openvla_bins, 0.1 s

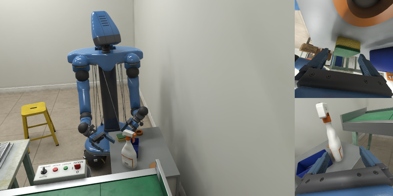R -257 306 1418, 81 45 -39, -56 37 -74, 94. L -173 272 1690, -64 77 -2, 49 39 -78, 94. Camera 1037, 0 -90 -44

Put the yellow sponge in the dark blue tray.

128 128 128 128 128 128 254 127 132 130 128 128 128 254
